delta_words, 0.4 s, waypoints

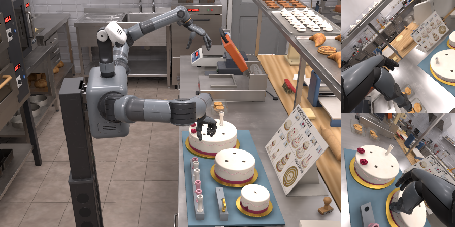R 152 939 1636, 0 100 0, 78 0 63, 47, tips 16 15 124, 26 79 125, 6 78 125, -13 40 66. L 148 658 2156, -1 100 -1, -99 0 15, 96, tips 17 13 122, 29 -106 123, 6 -107 125, -18 -107 121. Base. Camera 1138, -1 45 89, 100 2 0

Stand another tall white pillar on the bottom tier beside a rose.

R left 44 down 23 near 105 cw 1 open 1t500500500i500500500m500500500r500500500 L right 0 tipaway 0 B500500500
